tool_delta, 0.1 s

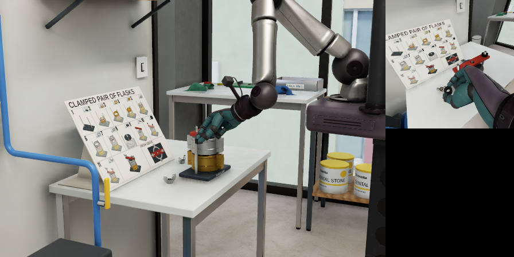R 21 331 1444, -67 72 -19, -27 0 96, 10, tips 15 29 124, 15 64 125, 7 44 63, -10 41 57, -22 41 51. Camera 482, 0 20 98, 100 0 0

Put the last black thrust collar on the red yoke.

R519535471503500497490t500506499i501495499m500500500r500500501l501499501
